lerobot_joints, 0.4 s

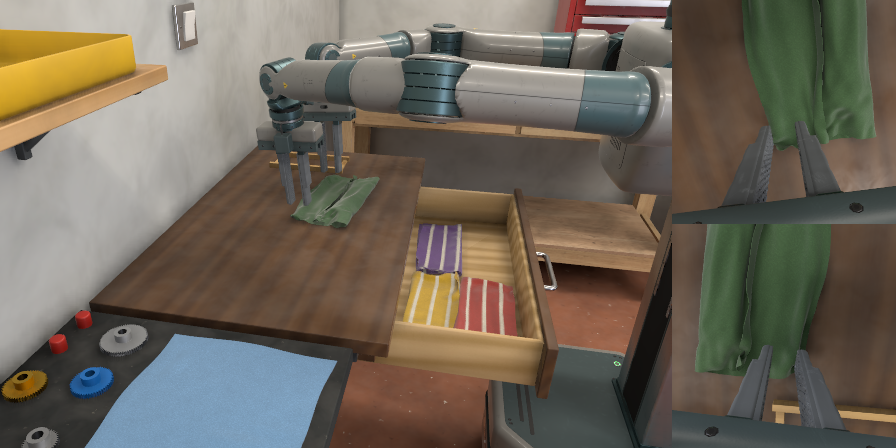R joints 91 12 -92 57 -81 89 -39, 740 -58 853, -9 8 -99, 99 -10 -9, 26. L joints 96 16 -104 52 108 -85 -62, 766 146 854, -9 -7 -99, -99 11 8, 26. Torso joints 596. Base. Camera 461 1190 1333, 19 -88 -45, -98 -21 1
{"right_j1.pos": 91.3, "right_j2.pos": 11.8, "right_j3.pos": -92.4, "right_j4.pos": 57.1, "right_j5.pos": -81.1, "right_j6.pos": 88.7, "right_j7.pos": -38.8, "right_grip.pos": 20, "left_j1.pos": 95.9, "left_j2.pos": 16.3, "left_j3.pos": -104.5, "left_j4.pos": 52.5, "left_j5.pos": 108.5, "left_j6.pos": -84.9, "left_j7.pos": -62.2, "left_grip.pos": 21, "t1.pos": 596.1, "forward.pos": 0.0, "left.pos": 0.0, "turn_left.pos": 0.0}

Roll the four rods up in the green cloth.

{"right_j1.pos": 92.1, "right_j2.pos": 12.2, "right_j3.pos": -92.3, "right_j4.pos": 58.1, "right_j5.pos": -81.9, "right_j6.pos": 87.8, "right_j7.pos": -38.2, "right_grip.pos": 20, "left_j1.pos": 97.9, "left_j2.pos": 16.9, "left_j3.pos": -106.9, "left_j4.pos": 54.1, "left_j5.pos": 109.8, "left_j6.pos": -82.6, "left_j7.pos": -62.0, "left_grip.pos": 20, "t1.pos": 594.3, "forward.pos": 0.0, "left.pos": -0.1, "turn_left.pos": 0.0}
